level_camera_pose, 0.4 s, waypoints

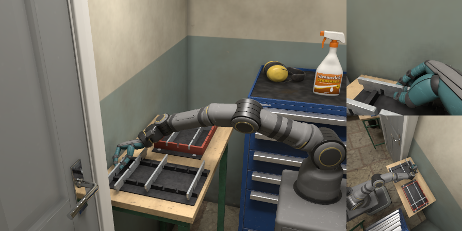R -203 701 1077, -34 69 -64, -91 -7 40, 3, tips 13 30 104, 20 45 105, 5 46 105. Base. Camera 731, -1 43 90, 100 2 0
R449675519466569436409493540003t500500500i500500500m500500500 B500500500

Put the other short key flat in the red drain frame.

R449673519466569436409493540000t506540475i495481489m498480488
